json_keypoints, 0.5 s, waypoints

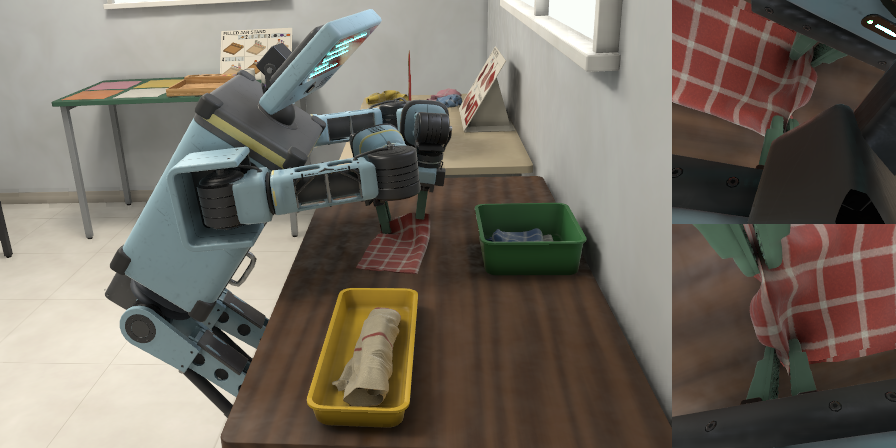R 378 85 15, 20 -13 -97, -16 -98 9, 12. L 459 72 57, -14 1 -99, 4 100 0, 5. Base. Camera 479 -1534 645, -13 93 -35, 99 12 -6
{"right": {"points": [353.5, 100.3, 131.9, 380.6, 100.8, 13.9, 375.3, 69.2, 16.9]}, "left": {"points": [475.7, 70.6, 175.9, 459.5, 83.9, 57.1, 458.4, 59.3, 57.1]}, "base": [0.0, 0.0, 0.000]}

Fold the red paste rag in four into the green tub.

{"right": {"points": [353.4, 101.2, 132.9, 379.6, 95.4, 15.5, 376.3, 75.8, 17.4]}, "left": {"points": [475.8, 70.6, 175.8, 459.6, 83.7, 57.1, 458.5, 59.6, 57.0]}, "base": [-0.1, 0.0, 0.000]}
